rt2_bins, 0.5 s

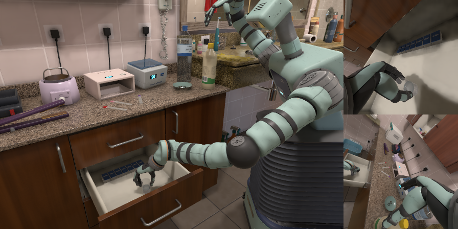R 457 -127 646, 0 0 -100, 100 0 0, 81, tips 13 -10 103, 18 89 104, 3 90 105. L 739 213 50, 0 -1 -100, -100 2 0, 30, tips 14 -15 105, 17 -58 105, 3 -58 105. Camera 561 899 673, 9 -91 -41, -100 -10 -1

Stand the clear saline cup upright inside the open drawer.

0 128 128 128 128 128 128 0 128 128 128 128 128 128 128 128 128 127 128 120 128 128 128 208 128 128 128 128 128 128 128 128 128
